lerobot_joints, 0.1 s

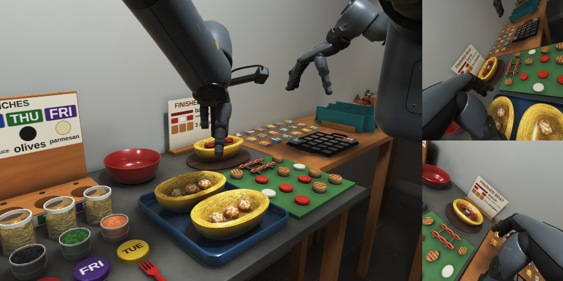R joints 3 146 -36 139 24 -7 109, 449 -347 255, 0 0 -100, 100 0 0, 96, tips 17 -13 122, 29 106 123, 6 107 125, -18 107 121. L joints 107 66 -130 134 21 -24 86, 448 35 183, 1 -2 -100, -67 74 -2, 96, tips 17 13 122, 29 -106 123, 6 -107 125, -13 -40 67. Torso joints 760. Base. Camera 16 506 392, 66 -68 -31, -72 -70 1
{"right_j1.pos": 2.6, "right_j2.pos": 145.8, "right_j3.pos": -36.0, "right_j4.pos": 138.9, "right_j5.pos": 23.9, "right_j6.pos": -6.7, "right_j7.pos": 108.9, "right_grip.pos": 100, "right_thumb_x.pos": 16.8, "right_thumb_y.pos": -12.7, "right_thumb_z.pos": 121.9, "right_index_x.pos": 29.1, "right_index_y.pos": 106.0, "right_index_z.pos": 123.5, "right_middle_x.pos": 5.6, "right_middle_y.pos": 107.0, "right_middle_z.pos": 124.6, "right_ring_x.pos": -18.0, "right_ring_y.pos": 106.8, "right_ring_z.pos": 121.1, "left_j1.pos": 106.6, "left_j2.pos": 66.1, "left_j3.pos": -130.0, "left_j4.pos": 134.2, "left_j5.pos": 20.9, "left_j6.pos": -24.3, "left_j7.pos": 86.3, "left_grip.pos": 100, "left_thumb_x.pos": 16.9, "left_thumb_y.pos": 13.0, "left_thumb_z.pos": 121.8, "left_index_x.pos": 29.1, "left_index_y.pos": -106.0, "left_index_z.pos": 123.5, "left_middle_x.pos": 5.6, "left_middle_y.pos": -106.9, "left_middle_z.pos": 124.6, "left_ring_x.pos": -13.1, "left_ring_y.pos": -39.8, "left_ring_z.pos": 67.3, "t1.pos": 760.2, "forward.pos": 0.0, "left.pos": 0.0, "turn_left.pos": 0.0}

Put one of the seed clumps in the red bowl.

{"right_j1.pos": 2.6, "right_j2.pos": 145.8, "right_j3.pos": -36.0, "right_j4.pos": 138.9, "right_j5.pos": 24.0, "right_j6.pos": -6.7, "right_j7.pos": 108.9, "right_grip.pos": 100, "right_thumb_x.pos": 16.8, "right_thumb_y.pos": -12.7, "right_thumb_z.pos": 121.9, "right_index_x.pos": 29.1, "right_index_y.pos": 105.9, "right_index_z.pos": 123.5, "right_middle_x.pos": 5.6, "right_middle_y.pos": 107.0, "right_middle_z.pos": 124.6, "right_ring_x.pos": -18.0, "right_ring_y.pos": 106.8, "right_ring_z.pos": 121.1, "left_j1.pos": 105.3, "left_j2.pos": 65.8, "left_j3.pos": -129.4, "left_j4.pos": 134.4, "left_j5.pos": 19.8, "left_j6.pos": -25.1, "left_j7.pos": 86.7, "left_grip.pos": 100, "left_thumb_x.pos": 16.9, "left_thumb_y.pos": 11.0, "left_thumb_z.pos": 122.8, "left_index_x.pos": 29.1, "left_index_y.pos": -104.0, "left_index_z.pos": 124.5, "left_middle_x.pos": 5.6, "left_middle_y.pos": -104.9, "left_middle_z.pos": 124.6, "left_ring_x.pos": -12.9, "left_ring_y.pos": -39.8, "left_ring_z.pos": 67.2, "t1.pos": 760.1, "forward.pos": 0.1, "left.pos": 0.0, "turn_left.pos": 0.0}
